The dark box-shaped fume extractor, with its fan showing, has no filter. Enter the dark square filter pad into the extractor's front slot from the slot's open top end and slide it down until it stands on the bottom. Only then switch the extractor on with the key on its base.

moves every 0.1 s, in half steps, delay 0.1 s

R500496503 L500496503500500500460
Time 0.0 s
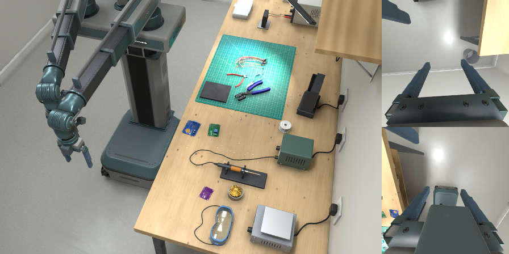C551 R370788476500600500405500531080e369725501 L387788443500600500595500469080e395725467

L517496502500500500460
L544496500500500500460
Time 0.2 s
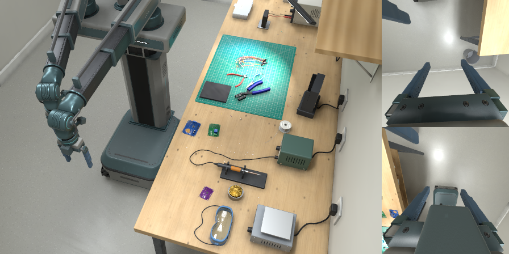C551 R370788476500600500405500531080e369725501 L387788443500600500595500469080e395725467

L574496502
L595496503500500500460
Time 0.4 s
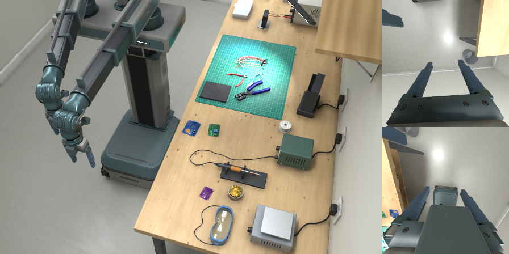C551 R370788476500600500405500531080e369725501 L393788443500600500595500469060e399725467

L606496507500500500468
L607496511
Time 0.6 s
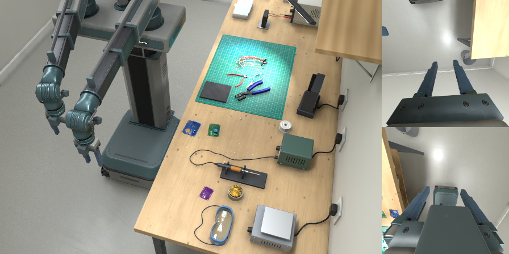C551 R370788476500600500405500531080e369725501 L404788443500600500595501469040e408725467

L608496516501500502500
L606496517
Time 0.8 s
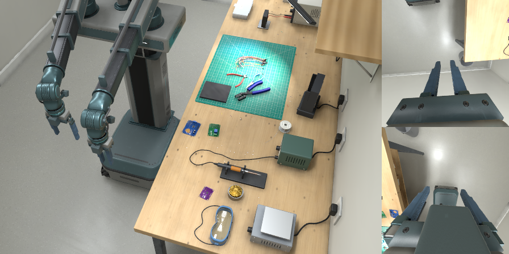C551 R370788476500600500405500531080e369725501 L415788444499600501595501469021e418725468

L606496520
L605496526
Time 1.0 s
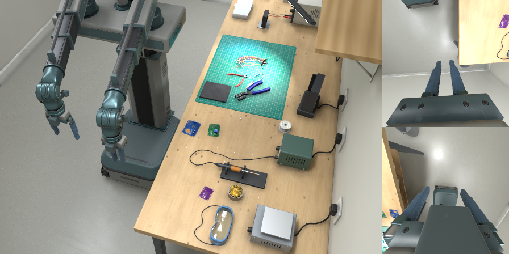C551 R370788476501600500405500531080e369725501 L427788445498600501595502469021e429725469

L604496530502500499500
L603496532
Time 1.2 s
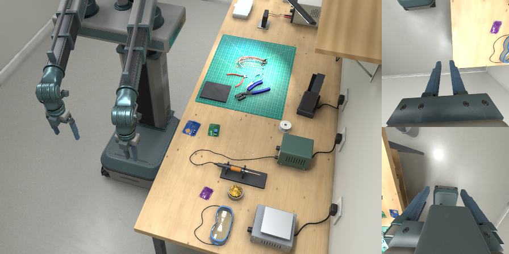C551 R370788476500600500405500531080e369725501 L438788448498600501595502469021e439725472

L601496536
L599496541500500500500
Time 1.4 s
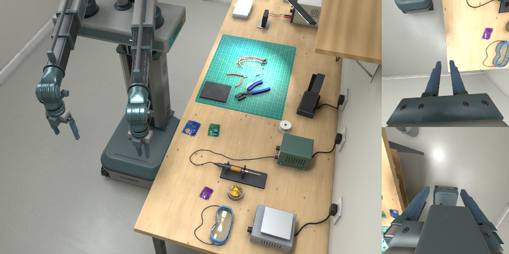C551 R370788476500600500405500531080e369725501 L447788450498600502595502469021e448725475

L598496545
L597496547
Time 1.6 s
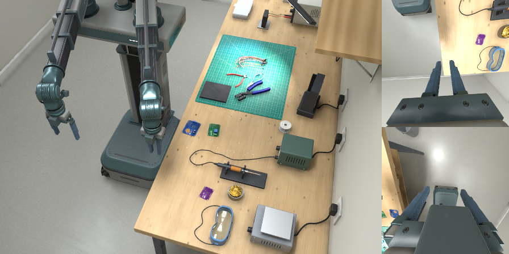C551 R370788476500600500405500531080e369725501 L461788455498600502595502469021e458725478

L597496550503500500500
L595496554
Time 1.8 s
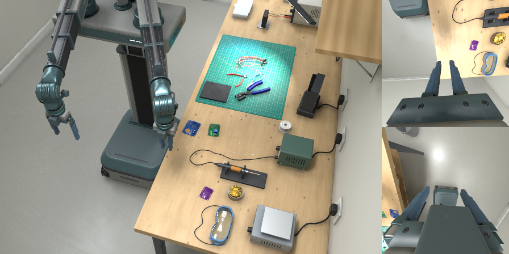C551 R370788476500600500405500531080e369725501 L471788460498600502595503469021e467725483

L593496558
L589496562
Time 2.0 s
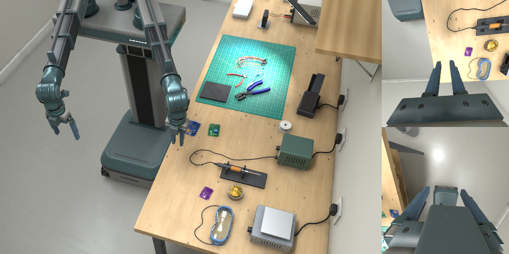C551 R370788476500600500405500531080e369725501 L482788466497600503595504469021e476725487

L587496566500500500500
L584496569
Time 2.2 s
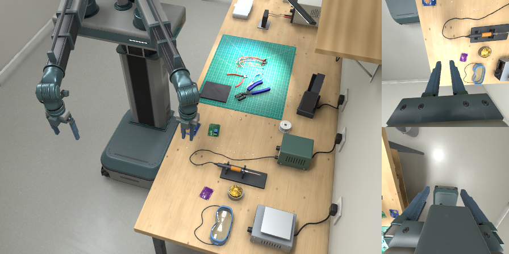C551 R370788476500600500405500531080e369725501 L491788472497600503595504469021e484725493

L581496571500500500500
L579496575
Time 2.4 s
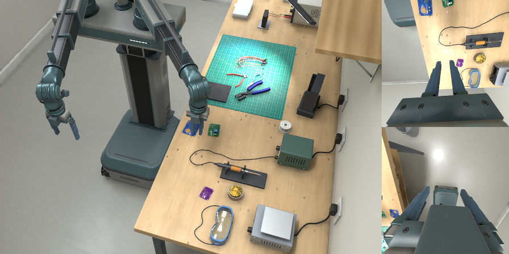C551 R370788476500600500405500531080e368725501 L500788479497600503595504469021e492725499

L577496579
L574496582501500502500
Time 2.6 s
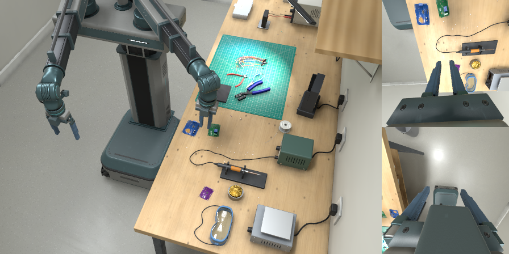C551 R370788476500600500405500531080e368725501 L509788487496600503595504469021e499725506

L571496584
L565496587
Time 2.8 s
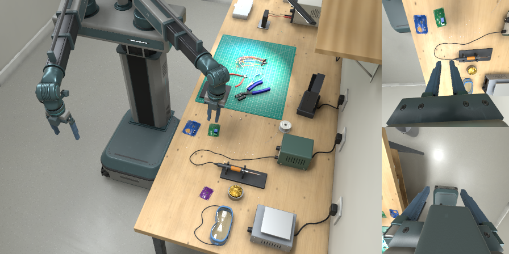C551 R370788476500600500405500531080e368725501 L517788495495600503595505469021e506725514

L560496590
L558496594
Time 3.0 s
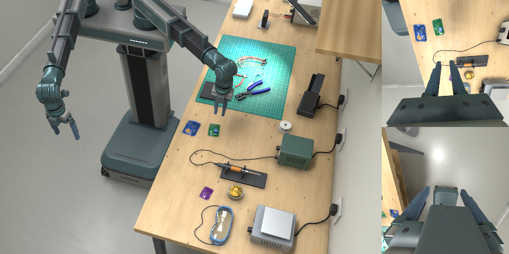C551 R370788476500600500405500531080e368725501 L523788502495600503595505469021e512725522

L554496595501500502500
L549496599
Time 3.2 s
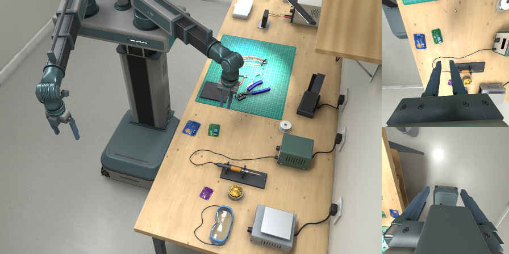C551 R370788476500600500405500531080e368725501 L531788514495600503595506469021e517725530

L546496602
L542496603
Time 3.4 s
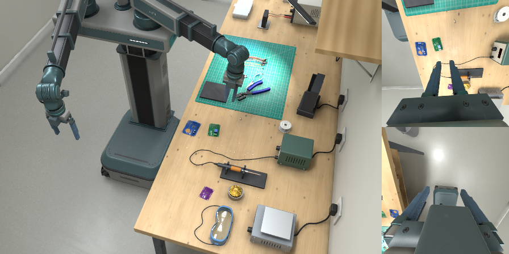C551 R370788476500600500405500531080e368725501 L536788525494600503595507469021e522725539

L534496603500500500500
L530496604
